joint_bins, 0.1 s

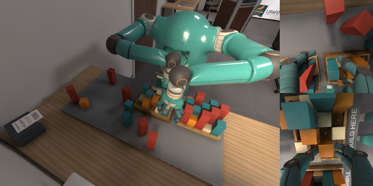R joints 111 33 -75 109 -91 89 97, 382 44 851, 0 0 -100, -100 -6 0, 40, tips 0 -29 145, 12 28 147, -12 28 146. L joints 120 55 -86 92 -78 84 -33, 540 113 900, -1 1 -100, -9 -100 -1, 54, tips 0 36 145, 12 -35 146, -12 -35 146. Torso joints 393. Base. Camera 900 151 1406, -61 -31 -73, -48 88 2

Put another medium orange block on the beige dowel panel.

132 134 133 132 135 132 127 110 128 128 128 128 128 128 128 128 128 130 116 129 119 129 130 132 109 128 128 128 128 128 128 128 128 128 128 128 128 128
